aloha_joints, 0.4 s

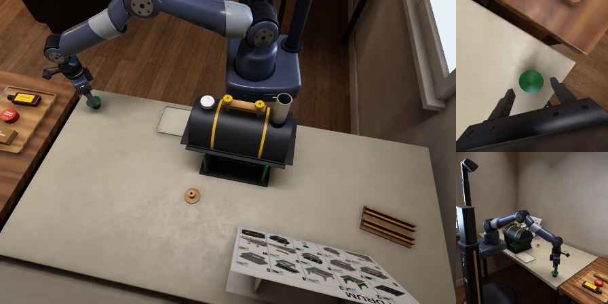R joints 80 75 36 0 69 -25, 169 -638 826, -1 0 -100, -82 -58 1, 76. Torso joints 521. Base. Camera 824 -89 1630, -47 0 -88, -3 100 1
[1.398, 1.307, 0.636, -0.008, 1.198, -0.440, 0.69, 0.521, 0.000, 0.000, 0.000]

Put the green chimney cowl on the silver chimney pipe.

[1.397, 1.357, 0.622, -0.009, 1.161, -0.439, 0.69, 0.521, 0.000, 0.000, 0.000]
